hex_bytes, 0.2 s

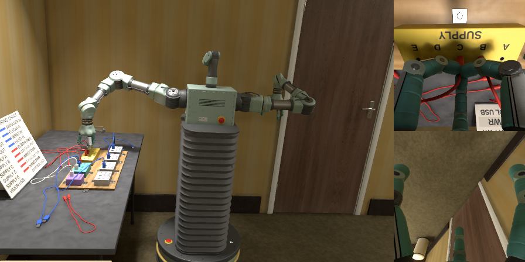R 553 447 2079, 0 100 0, -9 0 100, 142, tips 0 -82 147, 71 41 147, -71 41 147. L -587 644 1723, -1 100 0, 57 1 -82, 3, tips 0 10 130, 9 -2 133, -9 -1 134. Base. Camera 719, 2 27 96, 100 -7 0

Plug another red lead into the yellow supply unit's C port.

80B7FF7FB8008008000008008008008008008008008008007F77FB7D6800800800FF780083681E8597D882F7A47D9831800800800
